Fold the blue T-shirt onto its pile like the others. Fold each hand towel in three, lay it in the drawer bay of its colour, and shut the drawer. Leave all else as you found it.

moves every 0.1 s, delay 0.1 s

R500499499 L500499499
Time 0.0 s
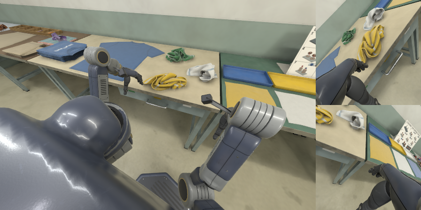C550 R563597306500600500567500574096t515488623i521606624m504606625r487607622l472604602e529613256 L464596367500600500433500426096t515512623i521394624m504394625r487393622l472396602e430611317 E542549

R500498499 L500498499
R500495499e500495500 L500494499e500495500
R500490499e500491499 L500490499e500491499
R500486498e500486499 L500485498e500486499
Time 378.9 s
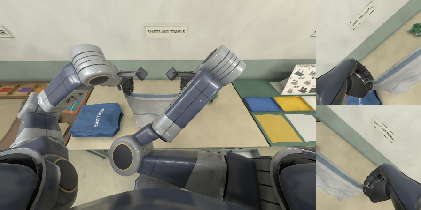C555 R527587331500600500494500600000t517540623i521557626m504554625r487550622l472552609e482578267 L467587331500600500495500400000t512459622i521445625m504444625r488449622l472447609e399577302 E500554

hold
hold
hold
hold
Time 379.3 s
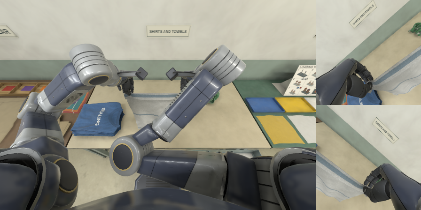C555 R527588331500600500494500600000t517540623i521557626m504554625r487550622l472552609e481578266 L467588331500600500495500400000t512459622i521445625m504444625r488449622l472447609e399576301 E500554

hold
hold
hold
hold
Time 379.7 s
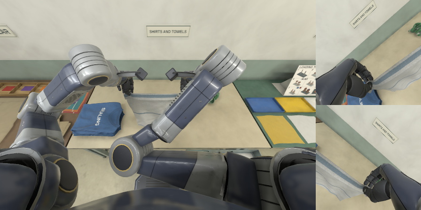C555 R527587330500600500494500600000t517540623i521557626m504554625r487550622l472552609e481578266 L467587331500600500495500400000t512459622i521445625m504444625r488449622l472447609e399576301 E500554

hold
hold
hold
hold
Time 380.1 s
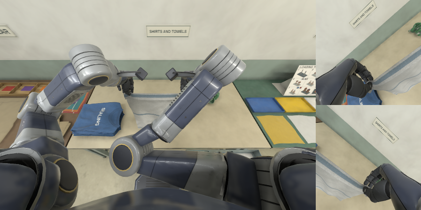C555 R527588330500600500494500600000t517540623i521557626m504554625r487550622l472552609e481578266 L467588331500600500495500400000t512459622i521445625m504444625r488449622l472447609e399576301 E500554

hold
hold
hold
hold
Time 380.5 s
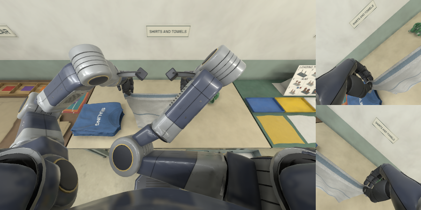C555 R527587330500600500494500600000t517540623i521557626m504554625r487550622l472552609e481578266 L467587331500600500495500400000t512459622i521445625m504444625r488449622l472447609e399576301 E500554

hold
hold
hold
hold
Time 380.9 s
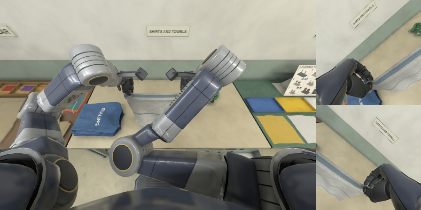C555 R527587330500600500494500600000t517540623i521557626m504554625r487550622l472552609e481578266 L467587331500600500495500400000t512459622i521445625m504444625r488449622l472447609e399576301 E500554

hold
hold
hold
hold
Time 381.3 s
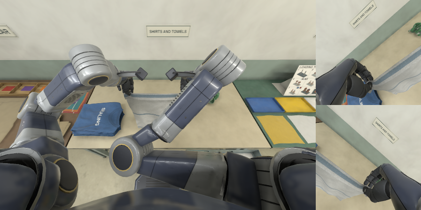C555 R527587330500600500494500600000t517540623i521557626m504554625r487550622l472552609e481578266 L467587331500600500495500400000t512459622i521445625m504444625r488449622l472447609e399576301 E500554

hold
hold
hold
hold
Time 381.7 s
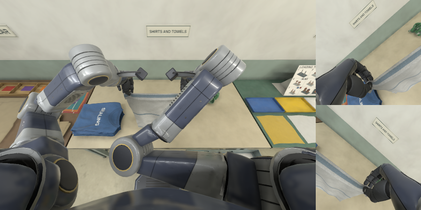C555 R527587330500600500494500600000t517540623i521557626m504554625r487550622l472552609e481578266 L467587331500600500495500400000t512459622i521445625m504444625r488449622l472447609e399576301 E500554

hold
hold
hold
hold
